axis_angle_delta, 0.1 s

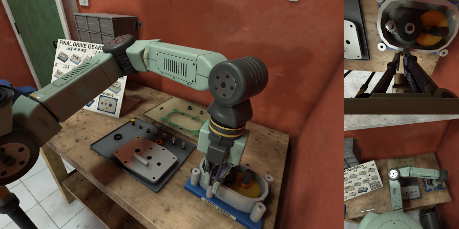R 626 -189 87, 0 -1 -100, 55 -84 1, 8. Base. Camera 410 -372 432, 40 74 -54, 89 -46 4

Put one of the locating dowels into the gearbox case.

position: 0.0 0.0 -0.1; rotation: -0.43 0.84 0.32 0.1; gripper: 2.1
base: 0.0 0.0 0.0
